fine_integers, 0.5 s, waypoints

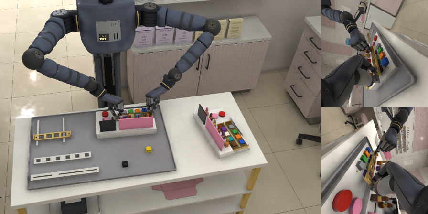R 439 -4 59, 54 11 -84, 5 99 16, 0, tips 15 35 124, 17 50 125, 6 45 63, -10 43 56, -22 42 51. L 428 172 58, 52 -16 -84, 5 99 -16, 0, tips 15 -41 124, 16 -56 126, 6 -45 63, -10 -43 56, -22 -42 51. Base. Camera 1764 -155 1468, -68 19 -71, 22 97 5
43923,-385,5877,1284,25705,1879,0,1467,3490,12418,1694,4977,12505,637,4487,6298,-988,4311,5565,-2180,4206,5103,42782,17198,5776,91,25771,-2243,0,1519,-4141,12366,1593,-5637,12583,647,-4481,6280,-991,-4300,5645,-2168,-4192,5131,0,0,0

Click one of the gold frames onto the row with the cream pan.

44102,-322,5106,1270,25636,1872,0,1643,4454,12123,1898,3641,11936,638,4494,6298,-1003,4255,5584,-2144,4205,5104,42911,17458,5068,88,25698,-2233,56,1584,-4937,12118,1806,-4270,12013,641,-4485,6274,-1002,-4315,5653,-2130,-4146,5179,2,1,1
